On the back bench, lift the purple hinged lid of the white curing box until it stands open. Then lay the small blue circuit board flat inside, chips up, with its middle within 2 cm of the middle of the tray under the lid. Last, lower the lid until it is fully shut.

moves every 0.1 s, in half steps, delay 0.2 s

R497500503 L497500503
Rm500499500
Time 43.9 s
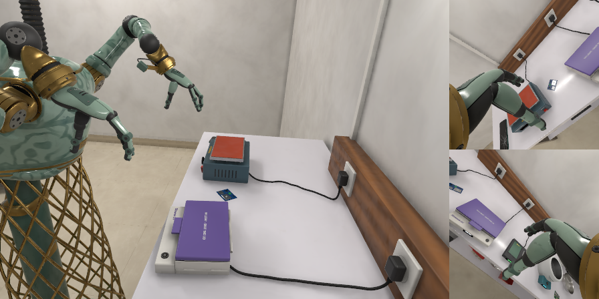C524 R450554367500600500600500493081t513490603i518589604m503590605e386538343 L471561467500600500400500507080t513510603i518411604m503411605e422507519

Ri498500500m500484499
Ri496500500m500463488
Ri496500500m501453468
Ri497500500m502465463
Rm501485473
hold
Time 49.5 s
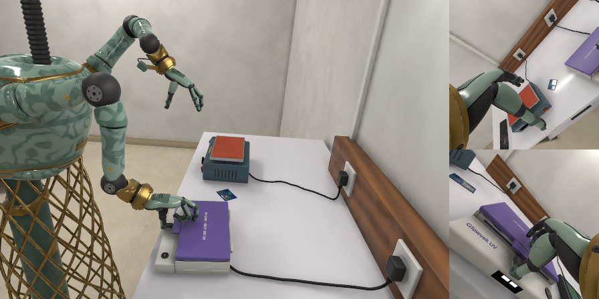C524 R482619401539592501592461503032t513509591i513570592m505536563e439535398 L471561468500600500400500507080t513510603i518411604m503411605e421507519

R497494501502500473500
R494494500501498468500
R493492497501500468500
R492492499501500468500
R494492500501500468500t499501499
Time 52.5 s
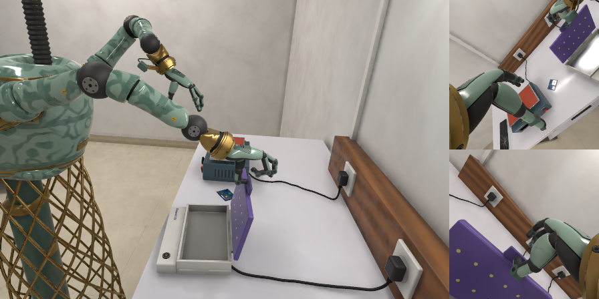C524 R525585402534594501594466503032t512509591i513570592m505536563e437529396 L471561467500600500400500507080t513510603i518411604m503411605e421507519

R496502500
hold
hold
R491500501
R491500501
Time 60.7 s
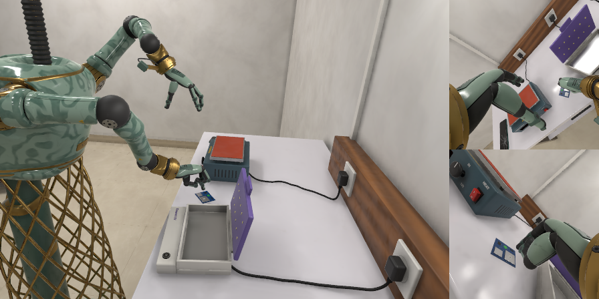C524 R489619449537592511587461530000t518537567i515538604m505536562e440544404 L471561468500600500400500507080t513510603i518411604m503411605e421507518

R498498499499498502500
hold
R497500497
hold
hold
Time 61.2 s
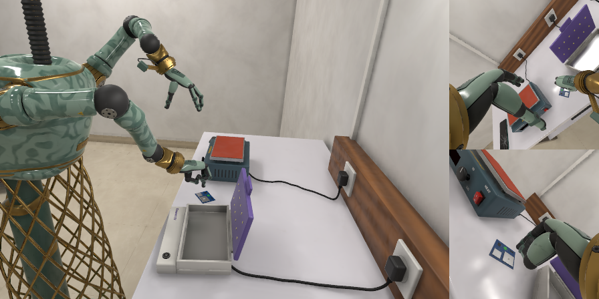C524 R489618449532594510588467534000t518537567i515540604m505536562e440542404 L471561468500600500400500507080t513510603i518411604m503411605e421507518

hold
R496502499
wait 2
Ri500501500
Rt499500502i499504501
Rt499497517i498517504
Rt497482533i498533503
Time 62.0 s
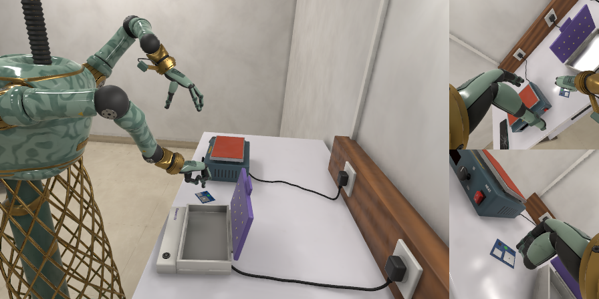C524 R489618449532594510588467534000t518537567i515540604m505536562e440542404 L471561468500600500400500507080t513510603i518411604m503411605e421507518

Rt496462533i499541499
Rt496459520i500532496
Rt498471505i500518496
Rt499485499
Rt500492498
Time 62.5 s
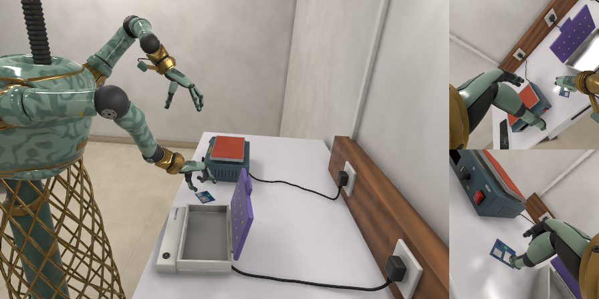C524 R489618449532594510588467534047t513500605i513584605m505536562e440542404 L471561468500600500400500507080t513510603i518411604m503411605e421507518

hold
Rt500501500i500499500
R499500497499498504500t500509499i500492500
R499504497496494511500t500513495i500489495
R501508498491490518500t500514489i500485488
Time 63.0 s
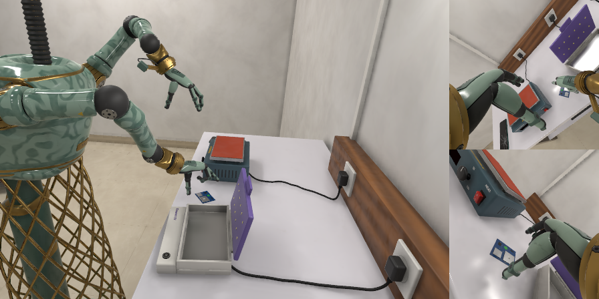C524 R489618449531594510588467534058t513491604i513587604m505536562e440542404 L471561468500600500400500507080t513510603i518411604m503411605e421507518

R501510498489488524500t500512488i500488488
R503508499491488524500t500511491i500490492
R503508499492488522500t500506498i500501500
R501508498492490521500t500504499i501495498m500500499
R498506499494492515500t501504499i501495499m500501500
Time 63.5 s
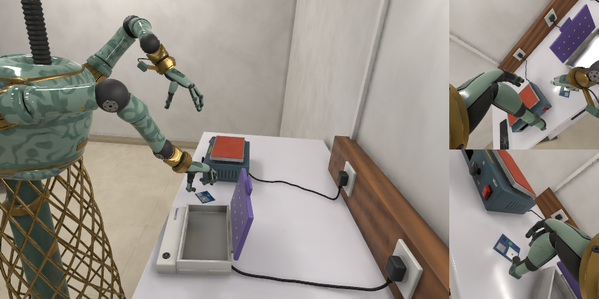C524 R490621449512599504588488545027t513512591i513567592m505536562e439539411 L471561468500600500400500507080t513510603i518411604m503411605e421507519

R496500499497494507500i500498499
Rt500501499i500498500
Rt500507498i501491497m500500498
Rt500501500i500498500m500499500
Rt500502499i500496499m500499500
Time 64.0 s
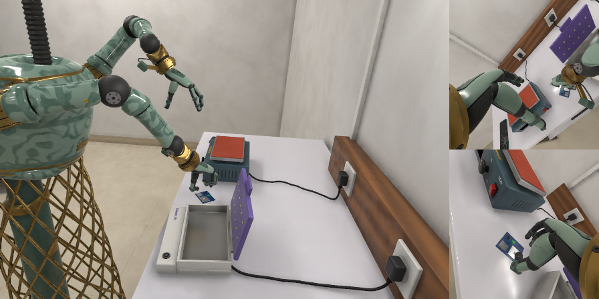C524 R490622449502600501586498550021t514516590i513563591m505537562e438538415 L471561468500600500400500507080t513510603i518411604m503411605e421507518

Rt500497501i499503501m500500501
R496504499
R497520497
R496534494
R496534494
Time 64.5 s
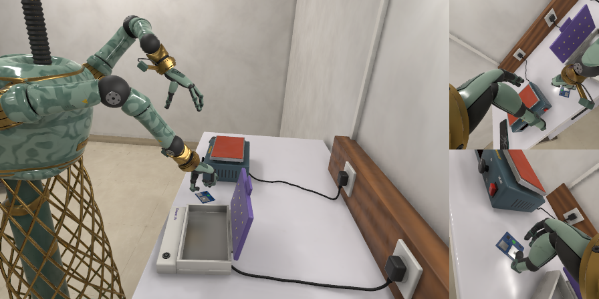C524 R490623449502600501587498550019t514517590i514561591m505537562e438540415 L471561468500600500400500507080t513510603i518411604m503411605e421507518

R495526496
R495518496
R497510497
hold
R494502498
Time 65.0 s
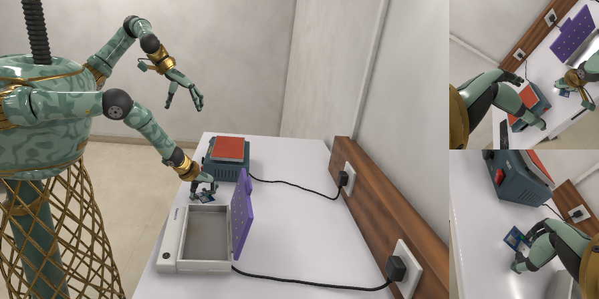C524 R490630449502600501587498550020t514517591i514561591m505537562e439547414 L471561468500600500400500507080t513510603i518411604m503411605e421507518

Ri500501501
hold
Rt501505500i501496501
hold
R495504496i500495501
Rt500499500i500495501
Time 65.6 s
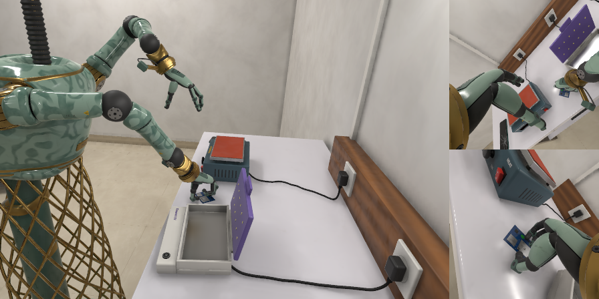C524 R490630449502600501587497550017t514518591i514559591m505537562e439547414 L471561468500600500400500507080t513510603i518411604m503411605e421507518

Ri500495501
R496506499499500502500i501495501
Ri501495501
Ri500496501
Rt500502500i500499500
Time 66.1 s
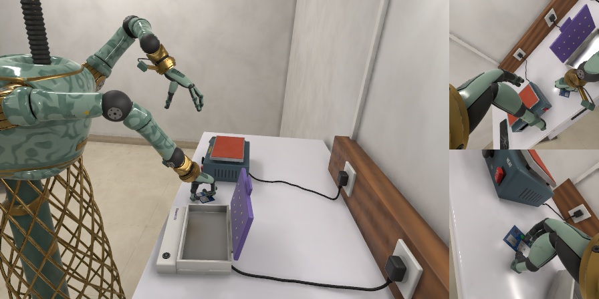C524 R490630449502600501587498550015t514517591i515552591m505537562e439547415 L471561468500600500400500507080t513510603i518411604m503411605e422507518

Rt500505499i500497499m500500498
Rt501508498i501495498m500500497
R495504496
R496500499i501493497m500500497
R496494499
R496480499t500505497m500500497
